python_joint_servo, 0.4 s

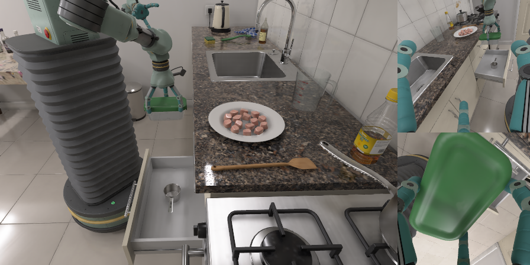R joints 72 120 -103 136 -128 74 -49, 135 -504 932, 1 -2 -100, -68 -73 1, 124, tips 0 -72 147, 59 34 147, -60 34 147. L joints 50 26 -29 90 -90 98 -162, 479 31 1152, -26 -95 -16, -95 21 24, 142, tips 0 82 147, 71 -41 147, -71 -41 147. Torso joints 433. Camera -367 -1159 1377, 59 56 -58, 69 -73 0
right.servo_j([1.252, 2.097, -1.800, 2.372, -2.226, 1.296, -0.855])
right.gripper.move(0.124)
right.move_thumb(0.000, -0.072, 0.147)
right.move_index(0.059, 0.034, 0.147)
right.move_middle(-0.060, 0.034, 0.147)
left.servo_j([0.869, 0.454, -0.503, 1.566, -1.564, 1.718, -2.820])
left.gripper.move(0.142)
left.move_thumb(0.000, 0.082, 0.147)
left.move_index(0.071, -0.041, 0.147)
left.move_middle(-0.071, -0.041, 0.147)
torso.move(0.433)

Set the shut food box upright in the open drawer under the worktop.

right.servo_j([1.349, 1.871, -2.279, 2.186, -2.449, 0.948, -0.522])
right.gripper.move(0.109)
right.move_thumb(0.000, -0.059, 0.149)
right.move_index(0.043, 0.023, 0.149)
right.move_middle(-0.045, 0.024, 0.149)
left.servo_j([0.869, 0.455, -0.501, 1.568, -1.563, 1.718, -2.819])
